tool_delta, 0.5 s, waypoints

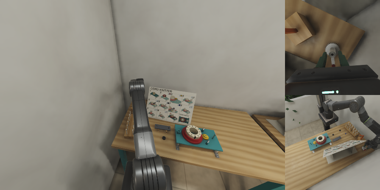R -23 684 884, 0 100 -1, -28 1 96, 38. Base. Camera 1562, 0 57 82, 100 0 0

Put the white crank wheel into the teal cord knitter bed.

R500500519500500500500 B500500500
